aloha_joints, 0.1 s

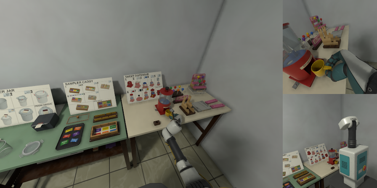R joints 7 16 84 -33 -49 125, 544 -433 45, 78 2 -62, 1 -100 -1, 9, tips 15 33 124, 24 57 125, 6 57 125, -10 43 56, -22 41 51. Torso joints 364. Base. Camera 89 -28 681, 78 -22 -59, -27 -96 0
[0.127, 0.277, 1.462, -0.579, -0.857, 2.189, 0.09, 0.015, 0.033, 0.124, 0.024, 0.057, 0.125, 0.006, 0.057, 0.125, -0.010, 0.043, 0.056, -0.022, 0.041, 0.051, 0.364, 0.000, 0.000, 0.000]

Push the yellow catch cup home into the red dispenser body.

[0.191, 0.259, 1.378, -0.602, -0.829, 2.193, 0.00, 0.017, 0.049, 0.118, 0.023, 0.050, 0.122, 0.005, 0.049, 0.121, -0.010, 0.043, 0.056, -0.022, 0.041, 0.051, 0.364, 0.000, 0.000, 0.000]
